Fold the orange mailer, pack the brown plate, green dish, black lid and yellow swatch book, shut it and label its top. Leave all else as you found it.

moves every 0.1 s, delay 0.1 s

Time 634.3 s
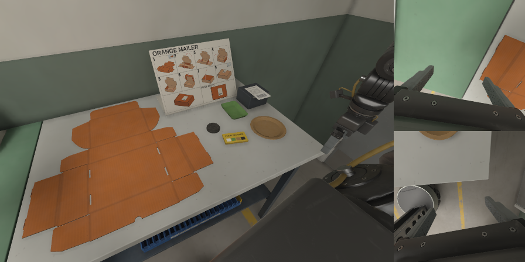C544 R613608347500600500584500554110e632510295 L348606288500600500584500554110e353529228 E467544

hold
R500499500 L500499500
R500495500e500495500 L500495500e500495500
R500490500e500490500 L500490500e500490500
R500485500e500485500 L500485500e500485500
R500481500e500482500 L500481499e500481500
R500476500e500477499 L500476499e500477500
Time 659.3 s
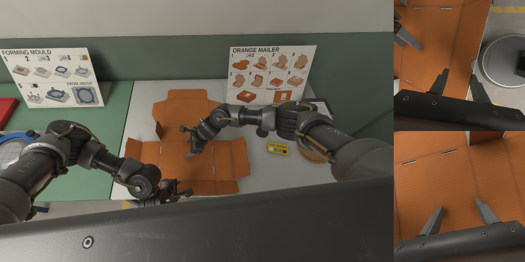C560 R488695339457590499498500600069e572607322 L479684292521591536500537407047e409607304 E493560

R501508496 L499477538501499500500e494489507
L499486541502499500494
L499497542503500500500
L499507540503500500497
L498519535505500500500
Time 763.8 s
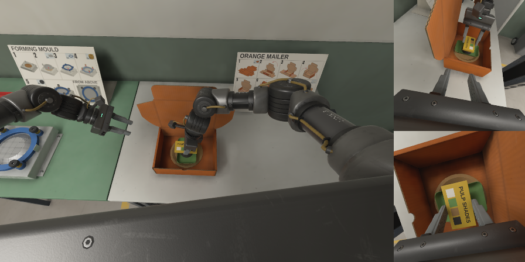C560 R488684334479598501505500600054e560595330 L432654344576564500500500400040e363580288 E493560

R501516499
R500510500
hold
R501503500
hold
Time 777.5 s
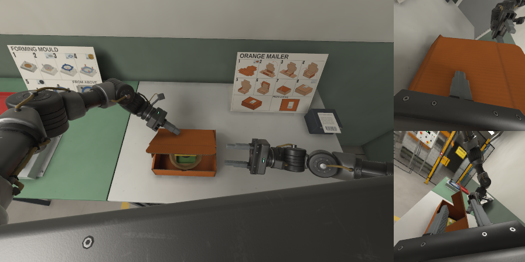C560 R523637308400502508504424565050e639597273 L481660341580548465496446416000e404587314 E493560

R500500500
hold
hold
hold
L500500499
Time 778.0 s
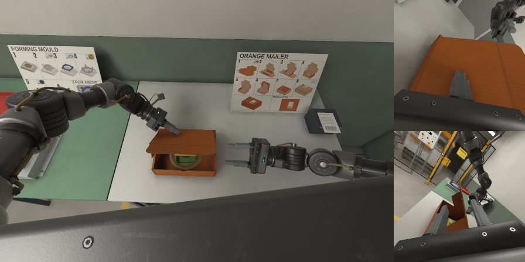C560 R523637308400502507503424565050e639597274 L481660341580548465496446416000e404587315 E493560

hold
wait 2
R491498501499499500491
R482496501498499500483
R477494502497499500500
R479496502498500500486
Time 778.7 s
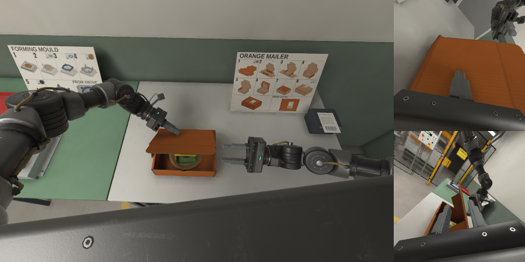C560 R518636309400502506503426567033e636600276 L481660341580548465496446416000e404587314 E493560

R481498501
R483499500500500500488e490508508
R488499500
R493499500500500500488
R497500500
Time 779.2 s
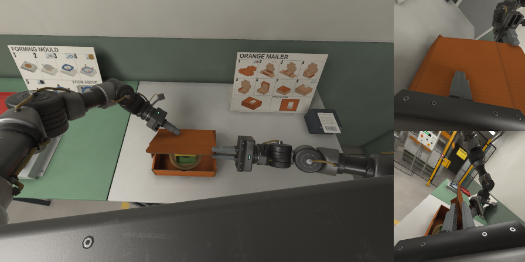C560 R511635309400502506503426567002e633604279 L481660341580548465496446416000e404587314 E493560

R498501499
R498502499503500500500 L501500500499499500500
R498504497508500500500 L501500500497499500500
R499509494517500499500 L500501499499499500500
R499514490524499499500 L500501498501500500500
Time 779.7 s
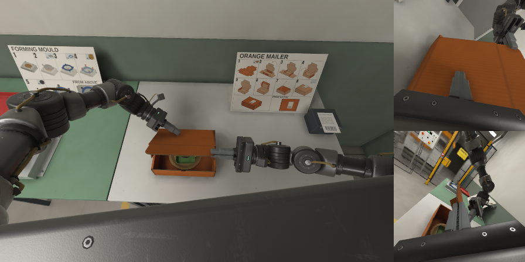C560 R511637307400502507502417556002e632605278 L481660341581548465497445417000e404587314 E493560

R499517489529500499500 L500502497503500500500
R499518490530500499500 L500502497503500500500
R500518492530500499500 L499503497504500500500
R500519493531500499500 L499503498504500500500
R500519494531501499500 L499502498503500500500
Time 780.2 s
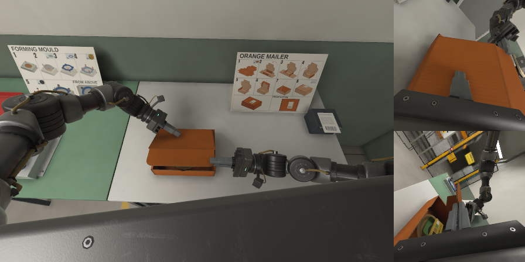C560 R510646303400500506501400510002e630608276 L481661340581550468496450414000e401588313 E493560

R500520495531501499500 L500502498503500500500
R500519498530501499500 L500502498503499500500
R500519499530500499500 L500503497504499500500
R500519500531500498500 L500503497503500500500
R500518501531500499500 L500503497503500500500
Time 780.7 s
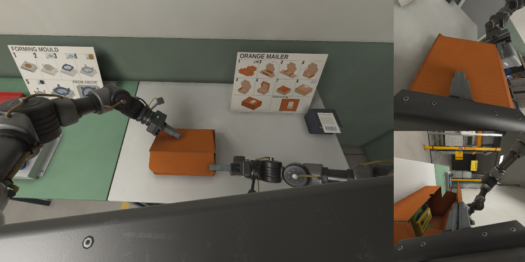C560 R510654302400499507499406466002e626612276 L481662339581551471497454411000e398589311 E493560

R500518503531500499500 L500503498503500499500
R500517504530500499500 L500503498504500499500
R500516504530501499500 L500503497504500500500
R500515506530501499500e490504510 L500503497503500500500
R500514507530500499500 L500503498503500500500
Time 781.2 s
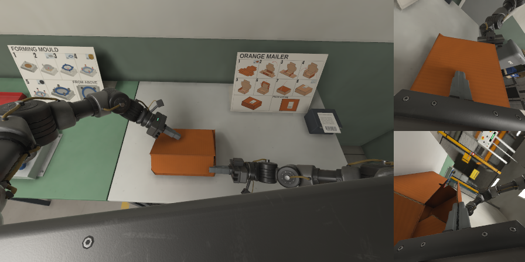C560 R511663304400497506497434425002e622615279 L481664338581552474497459409000e396590309 E493560

R500513508530500499500 L500503498503500500500
R500512508528500499500 L500503498503500500500
R499509508525500499500 L499503498503500500500
R499507507523500499500 L500503497504500500500
R499506507520500499500 L500503497504500500500
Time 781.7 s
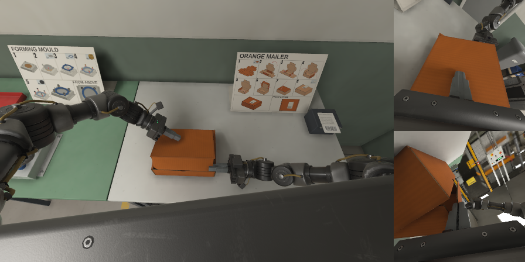C560 R511668308400497504497476403002e617616283 L481665337581554477497465406000e394591308 E493560

R499505504515500499500 L500504498503500500500
R499504503510500499500 L500504498502500500500
R500503502507500500500 L500504498502500500500
R500503501506501501500 L500504497
R500503500505501500500 L499504497502501501500
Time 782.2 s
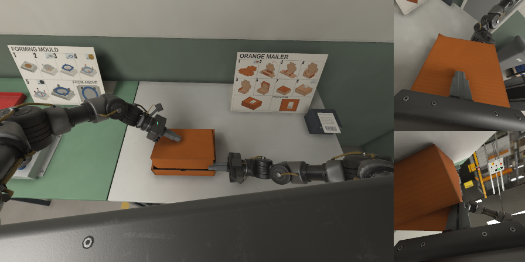C560 R511670309400497504497487401002e616617285 L481666337582554479497468405000e393592306 E493560

R499503499505501500500 L499504497502501501500
R500503499 L499504497502500501500
R500504499 L500504497502500500500
R500504499503500500500 L500504497502500500500
R499504498 L499504497502500501500
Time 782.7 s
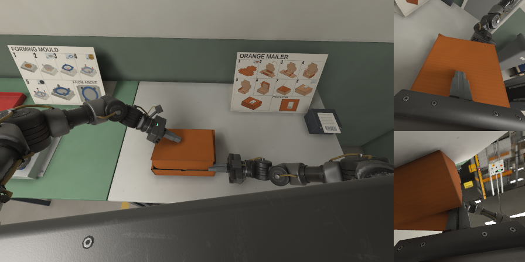C560 R511672308400497504496491401002e614618284 L481667336582555481496472404000e391593306 E493560

R499503499 L499504498
hold
L500503499500501500500
hold
hold
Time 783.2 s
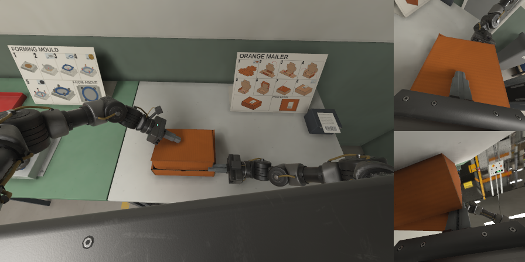C560 R510673308400497504496491400002e614619284 L481667336582555482496473404000e391593305 E493560

L500503498500500501500
hold
hold
hold
R500500498496500500510
R501500496492500500507
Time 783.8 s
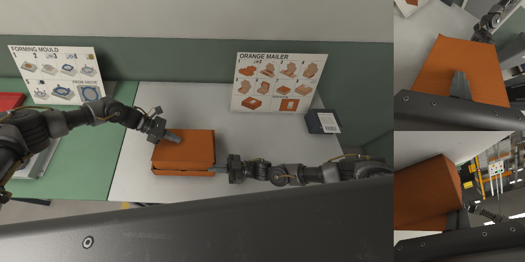C560 R511673308400497504496490401002e614619284 L481667336582555482496474404000e391593305 E493560

R506501495493500496500
R513502499497501492500
R519501499499500491500 L500503499
R520497499499502492500 L500503499500500501500
R523492498498511491504 L500505498505500500500
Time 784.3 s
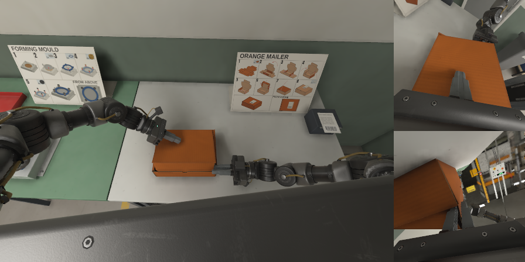C560 R516673306400507505494484401008e621613284 L481667335581555482496474404000e391593305 E493560

R526489496497522490512 L500508496510500500500
R531485494497530489500 L499512494512500500500
R533483494498532489500 L499512494512500500500
R523488496499522493500 L500513496512500500500
R511495499499510497500 L500514498511500501500
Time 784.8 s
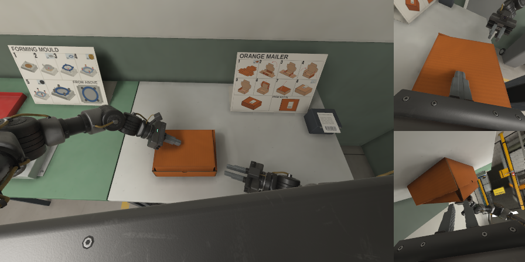C560 R530667304413524543453484413020e635606268 L481672334582557492496491400000e387597301 E493560

L499514500508499501500
L499513500505499500500
L500509499
hold
L499505499
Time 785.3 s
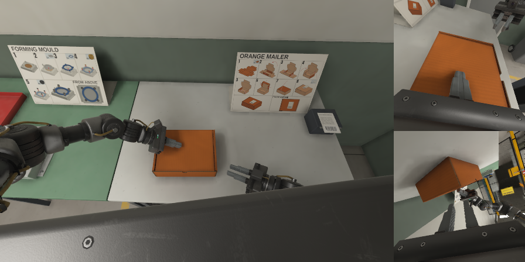C560 R530667304414524544451484414020e636606267 L481675334583556497497500400000e387599299 E493560

hold
hold
hold
R522499499496506506500 L498494500
R545499498492512512504 L495484501500500502507
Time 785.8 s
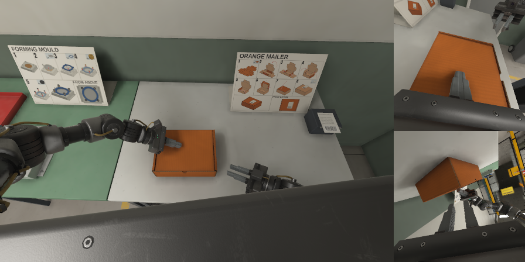C560 R532666304414523546450482416020e636605265 L481675333582557497497499400000e386599298 E493560

R561499497490515516500 L485475507500500505500
R563499498490515517500 L472474511500499509510e480468507
R562500503489515517500 L459477516500498512500
R561501510489516516500 L453482518500498513500
R560501516489516516500 L466489514500498509500
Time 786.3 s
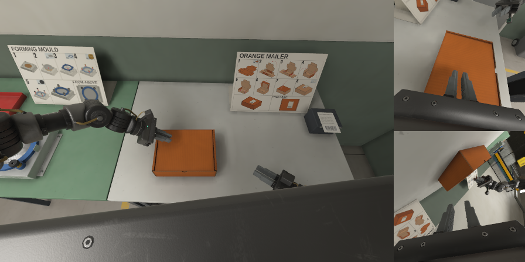C560 R562666305423511563440453435024e642600253 L467663339573568499499500400010e377585300 E493560

R560502519490516517500
R561502520490516517500e496505486 L499500500
R562502520489516517503
R562502520489516517500
R560503520489516517500
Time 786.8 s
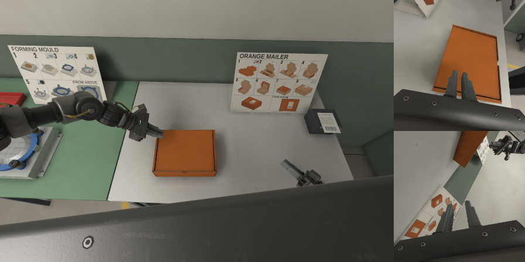C560 R591667314439505579443427461027e641602246 L463663341571571500500500400010e376583300 E493560

R561503519489517516500 L499500500
R561503519489517516500
R562504519489517516500
R562505519489516517500
R563505519489516517500
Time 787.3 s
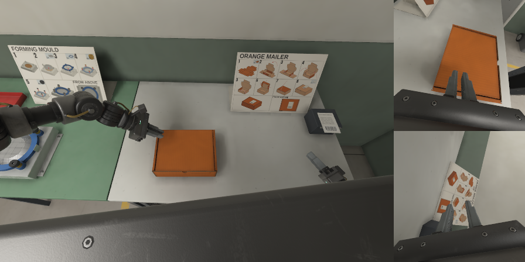C560 R624669323462507592462408491027e639604241 L463663341571571500500500400010e376583300 E493560

R562504519489516516503
R561504519489517516500
R561505519489517516500
R561507520489517517500
R557509523489516516500
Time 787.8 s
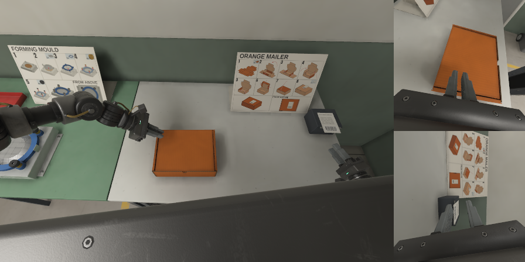C560 R650671331481515597486402513030e638605243 L463663341571571500500500400010e376583300 E493560

R538513529492511511500
R518515533
R504512525
hold
hold
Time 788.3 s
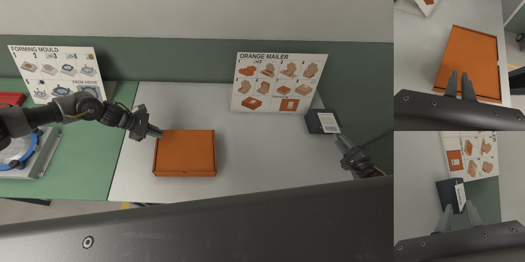C560 R660676342489521597497402520030e634611251 L463663341571571500500500400010e376583300 E493560

hold
hold
hold
R499504510500500500496
R498507519500500500492
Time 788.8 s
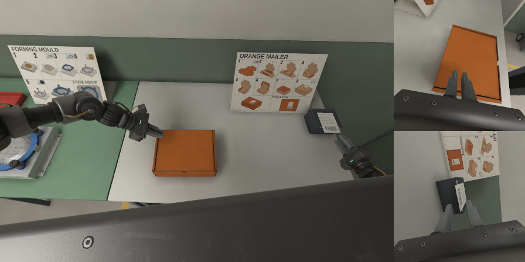C560 R660676343489521597497402521030e633611252 L463663341571571500500500400010e376583300 E493560

R498507523
R498505521500500500493
R498503519
R498502517500500500491
R499500511
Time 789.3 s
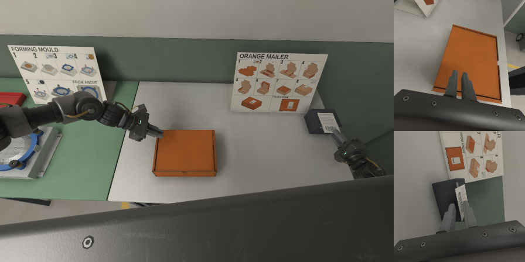C560 R659679353489520597497402520007e627616262 L463663341571571500500500400010e376583300 E493560

R500499505499500500492
hold
R500501500
hold
R500503500499500499500
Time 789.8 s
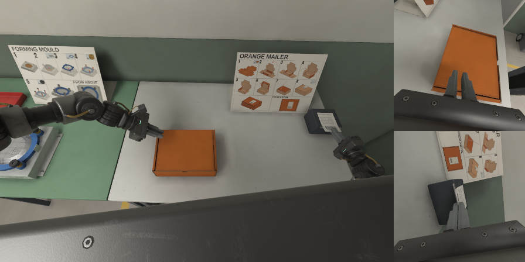C560 R659678355489520597499402520000e628615263 L463663341571571500500500400010e376583300 E493560

hold
hold
R500498497
R501493495
R501488492
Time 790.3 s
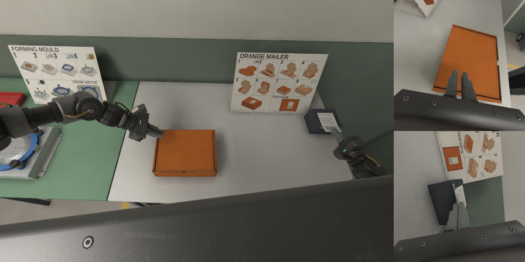C560 R659677354489521597498402520000e630613260 L463663341571571500500500400010e376583300 E493560

R501486492
R500484491
R500480490
R501476489e523471489
R502473488
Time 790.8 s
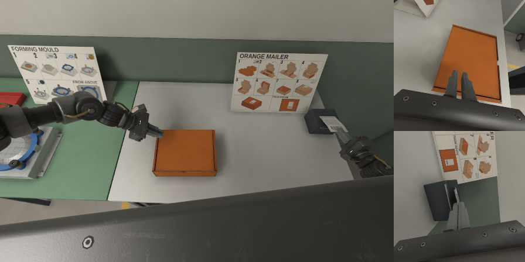C560 R660667349489521597498402521000e640602253 L463663341571571500500500400010e376583300 E493560

R502471487
R501472487
R501480492
hold
hold
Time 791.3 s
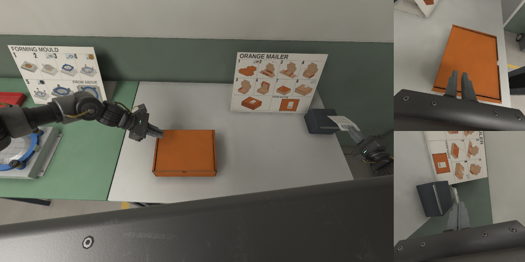C560 R660658345489521597498402521000e648590250 L463663341571571500500500400010e376583300 E493560

hold
hold
R477500495
R454500492
R439500489
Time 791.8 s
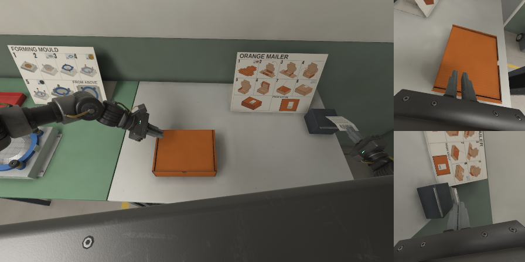C560 R649658343489521597498402521000e648588249 L463663341571571500500500400010e376583300 E493560

R439499490500499500500
R439500490
R440500491
R440501490
R440501489
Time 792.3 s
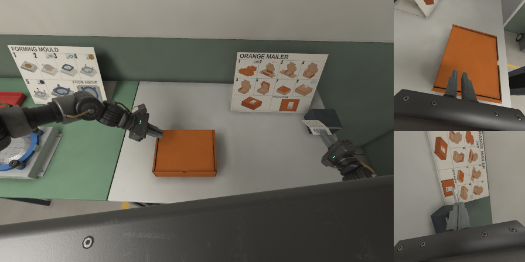C560 R623658339489521597498402521000e648590246 L463663341571571500500500400010e376583300 E493560

R439500489501499500500
R440499490e487524495
R440500490
R439500491500498500500
R439500490
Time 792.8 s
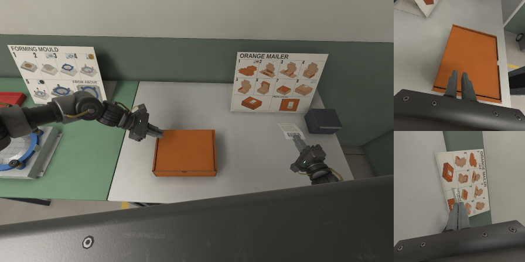C560 R594658334488521597497402521000e640602243 L463662341571571500500500400010e376583300 E493560

R440500490
R440500489
R440500490
R440500490
R440500490500499500500e458533493
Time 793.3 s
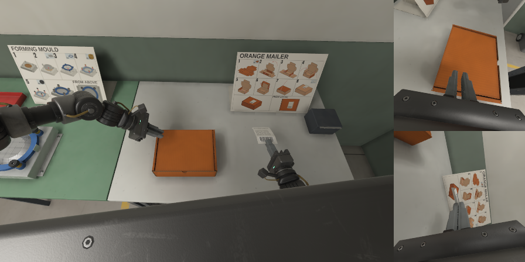C560 R565658330487521597497402521000e624620238 L463662341571571500500500400010e376583300 E493560

R440500490
R440501490
R440501490500499501500
R440500490
R440500490500499500500
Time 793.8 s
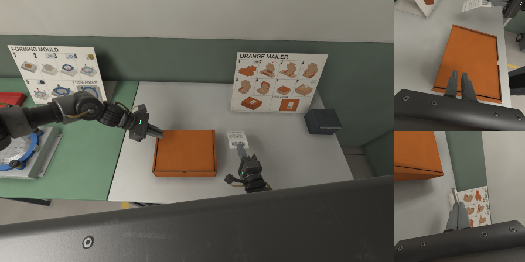C560 R533659325486521597497402521000e600634233 L463663341571571500500500400010e376583300 E493560

R440500491e445519495
R443501493e448515499
R447502496
R451502500
R454503502 L503501500
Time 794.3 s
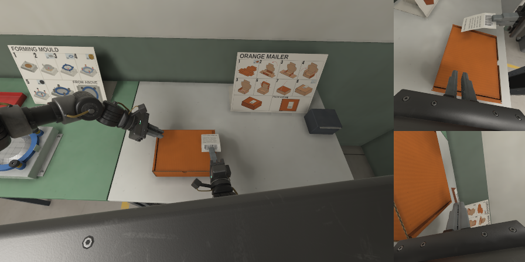C560 R507659323486521597497402520000e575641232 L463663341571571500500500400010e376583300 E493560

R455504502 L514504499
R458507502 L527507499
R470515501 L536509499
R485522499 L538508500
R496525497 L538508500
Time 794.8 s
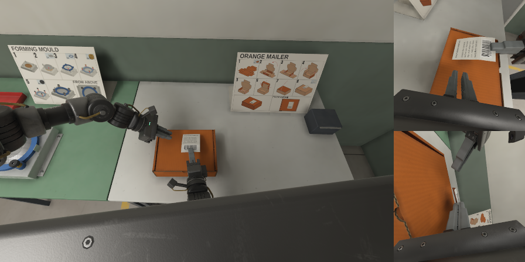C560 R492665324486521597497402520000e558642233 L475666340571571500500500400010e384587304 E493560

R500522496 L538509500
R500520494 L538510499e529510512
R500518494 L535510500
R500512496 L525511499
L515513499
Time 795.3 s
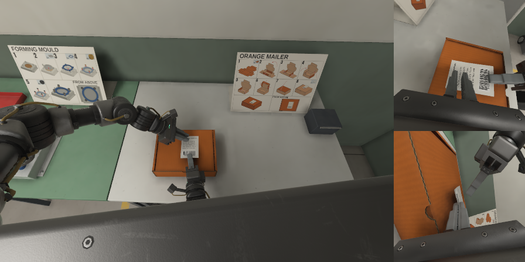C560 R492674322485521597497402520000e556642233 L492671340571571500500500400010e397593308 E493560

R500501499 L505514500
L501513500
L499509500500501500500
hold
L500503500500500501500
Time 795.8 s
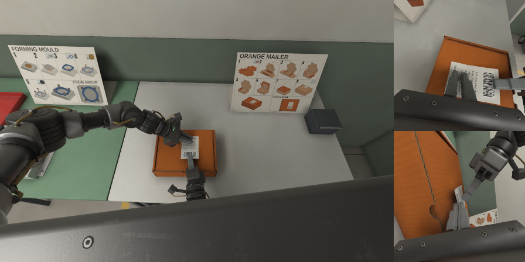C560 R492674322486521597497402520000e556642233 L493675340571570499499500400010e400595308 E493560

hold
hold
hold
R500499500500499500510
R500498500500499500509
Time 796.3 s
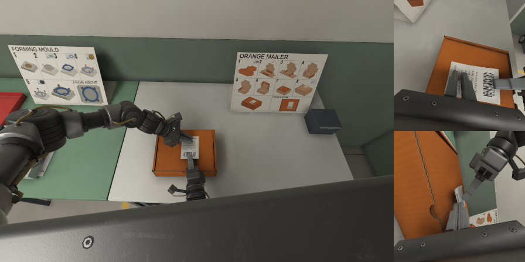C560 R492674322485521597497402520000e556642233 L493675340571571500499500400010e400595308 E493560

R500497500
R500497499
R500498491
R501499483
R503498477 L500498499
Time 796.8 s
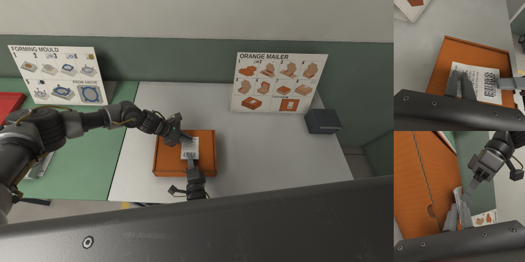C560 R492673317485521597497402521008e557641231 L493675340571571500499500400010e400595308 E493560

R509495479500501500508 L500494496
R521491479e523498486 L501494482
R534486480500500500516 L500498468
R543484482500497500500 L500506471
R547482486501493500525 L500509486
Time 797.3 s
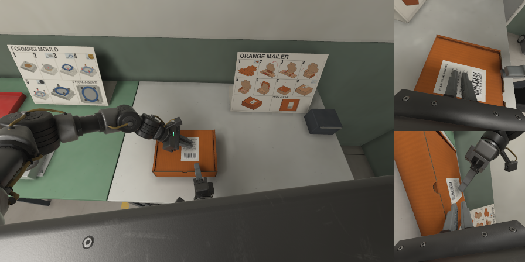C560 R503668308484522596496402521008e571640224 L493674331570571500500500400010e395597305 E493560

R549483492501488500500 L501509498
R549485497501484500519 L501504501
R549485500500482500500 L501499501
R549485500500481500509 L501494498
R548485500500481500500e583452536 L501494482
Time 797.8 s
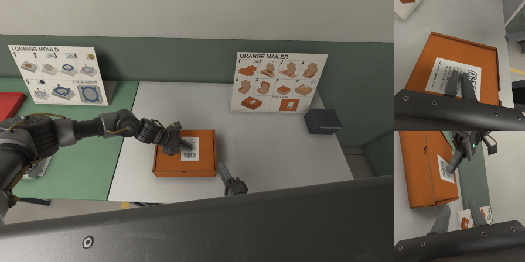C560 R528660305457522588490402519050e611628230 L493674330570571500500500400010e394597304 E493560

R545486498501482500500e572449536 L500497467
R530490498501488501500 L499505470
L499510486
R501499500500499500500
hold
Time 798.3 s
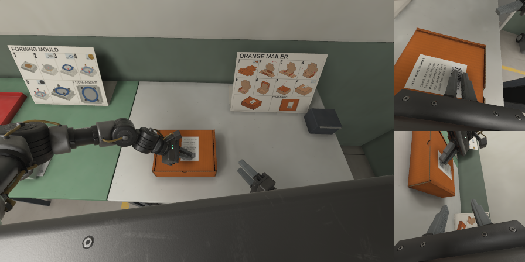C560 R539656305446521581489402517050e631614240 L493675321571571500500500400010e391600301 E493560

hold
R500500501
hold
hold
L499493500
L495482500500500501506e492487504
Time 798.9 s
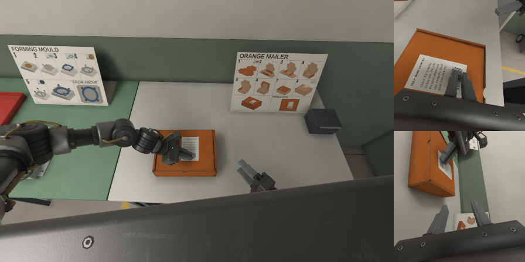C560 R539656305446521581488402517050e631614240 L493675321571571500500500400010e391600301 E493560

L484474498500500500500e481481501
L470476494500500500511
L457479490
L450481489500500500508
L446483489
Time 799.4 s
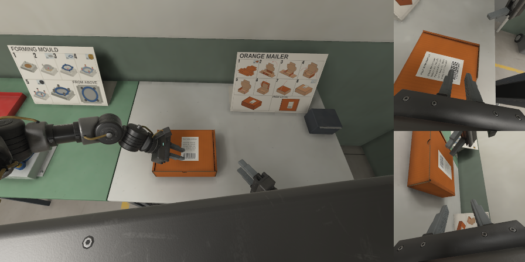C560 R539656305446521581488402517050e631614240 L481665319570571500500500400032e376590296 E493560

L445484489499501500509
L446484489e461473471
L446484489500500499508e464473469
L446484489
L449485489500500500500
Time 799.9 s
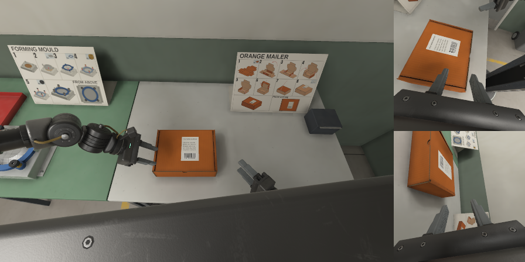C560 R539656305446521581488402517050e631614240 L452656313571571500500500400050e357578280 E493560

L467490493
L486496497
hold
hold
hold
